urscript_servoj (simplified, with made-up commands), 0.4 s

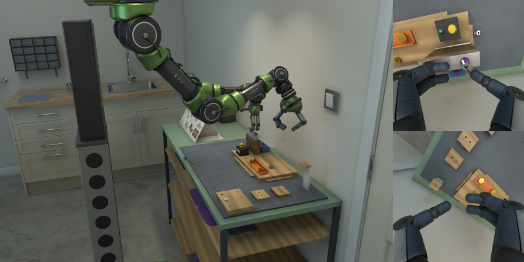R joints -11 34 77 -30 -88 -129, 693 -154 277, -3 4 -100, -70 71 5, 24, tips 0 -21 129, 12 20 130, -12 20 131. L joints -7 39 48 -40 -83 -94, 703 213 161, -1 0 -100, 26 97 0, 34, tips 0 28 132, 12 -23 130, -12 -23 131. Torso joints 806. Base. Camera -39 -1376 778, 24 91 -34, 96 -27 -3
right: servoj([-0.1881, 0.5960, 1.3401, -0.5211, -1.5300, -2.2486])
right: rq_move(207)
right: set_thumb([0.000, -0.021, 0.129])
right: set_index([0.012, 0.020, 0.130])
right: set_middle([-0.012, 0.020, 0.131])
left: servoj([-0.1274, 0.6877, 0.8301, -0.6973, -1.4475, -1.6415])
left: rq_move(186)
left: set_thumb([0.000, 0.028, 0.132])
left: set_index([0.012, -0.023, 0.130])
left: set_middle([-0.012, -0.023, 0.131])
set_torso([0.806])
set_base([0.000, 0.000, 0.0000])

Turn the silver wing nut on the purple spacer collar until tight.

right: servoj([-0.1879, 0.5947, 1.3426, -0.5207, -1.5310, -2.2494])
left: servoj([-0.1650, 0.6792, 0.8458, -0.6986, -1.4747, -1.6171])
left: rq_move(193)
left: set_thumb([0.000, 0.023, 0.129])
